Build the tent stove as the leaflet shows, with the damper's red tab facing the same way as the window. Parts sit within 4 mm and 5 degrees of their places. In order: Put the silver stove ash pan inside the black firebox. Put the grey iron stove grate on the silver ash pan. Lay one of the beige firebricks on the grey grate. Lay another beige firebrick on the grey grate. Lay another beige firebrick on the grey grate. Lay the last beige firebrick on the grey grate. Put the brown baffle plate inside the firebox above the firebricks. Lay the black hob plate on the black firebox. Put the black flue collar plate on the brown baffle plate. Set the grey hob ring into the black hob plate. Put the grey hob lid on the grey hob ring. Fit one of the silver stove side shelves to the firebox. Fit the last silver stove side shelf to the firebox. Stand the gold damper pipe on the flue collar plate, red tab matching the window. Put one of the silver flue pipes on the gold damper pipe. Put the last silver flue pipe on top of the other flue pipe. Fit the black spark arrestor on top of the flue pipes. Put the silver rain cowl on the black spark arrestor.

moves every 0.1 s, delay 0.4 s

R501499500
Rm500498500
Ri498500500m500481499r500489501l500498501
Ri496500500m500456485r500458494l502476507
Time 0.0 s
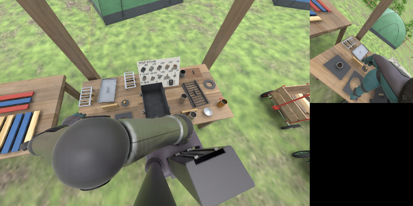C564 R394646280500600500466500594096t515488623i521606624m504606625r487607622l472604602e478544250

Ri495500500m502444462r502436467l506446496
Rm502457456r503448447l507438468
Ri498500500m502481468r502476454l504461454
Rm501495486r501496475l502487462
Rm500499493r500500493l500501483
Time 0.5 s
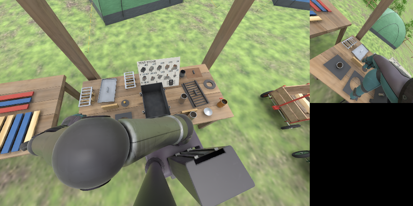C564 R394646280500600500466500594087t515488623i518605624m504574618r487579621l473591608e478544250

Rm500500495
Rr500500498 B500503499
Rl501500499 B500510498
B499519495
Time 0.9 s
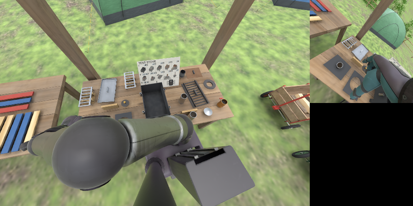C564 R394646280500600500466500594072t515488623i516605624m506543579r490540569l478539563e478544250

B499529493
B499538490
B499546489
B499551487
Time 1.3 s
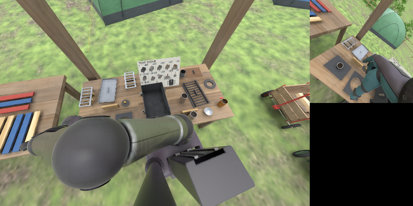C564 R393646280500600500466500594072t515488623i516605624m506544574r490540566l479539560e478544250

B499556486
B499559485
B499561485
B499561485
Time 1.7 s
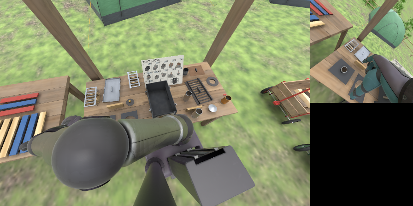C564 R393646280500600500466500594072t515488623i516605624m506544574r490540566l479539560e480544251

B499559485
B499555486
B499550488
B499545489
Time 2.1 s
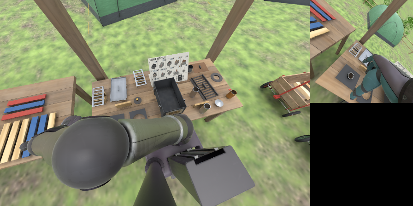C564 R393646280500600500466500594072t515488623i516605624m506544574r490540566l479539560e481544251

B499538490
B499529492
B499519495
B500510498
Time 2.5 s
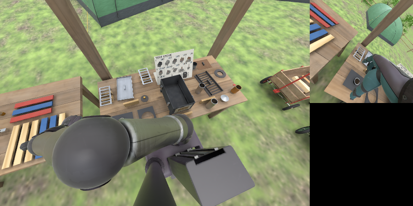C564 R394646280500600500466500594072t515488623i516605624m506544574r490540566l479539560e481544251

hold
hold
hold
hold
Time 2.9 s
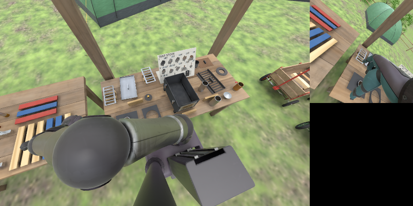C564 R394646280500600500466500594072t515488623i516605624m506544574r490540566l479539560e480543251

hold
R501501500
R502505500e499507500
R502513500e499514500
